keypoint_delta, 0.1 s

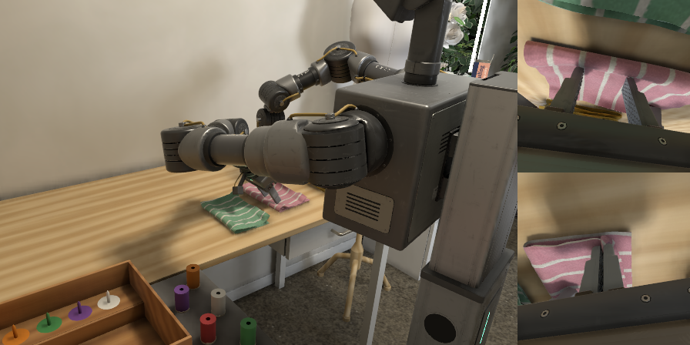R 52 583 1345, 0 100 0, 74 0 68, 2. L 60 593 1230, 45 82 35, -61 0 79, 50. Base. Camera 1392, 1 39 92, 100 -4 0

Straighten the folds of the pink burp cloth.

R504499504498499499491500493 L500501500500500500500500500 B500500500
